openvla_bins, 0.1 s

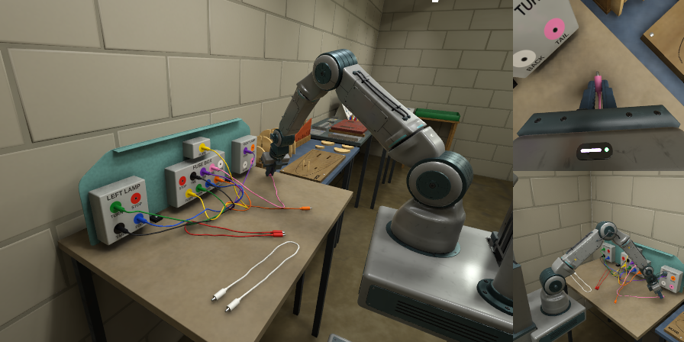R 59 8 1229, -20 62 76, 94 -10 33, 11. Base. Camera 492, 4 -93 -37

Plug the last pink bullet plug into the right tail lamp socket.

127 119 127 130 104 119 1 128 128 128
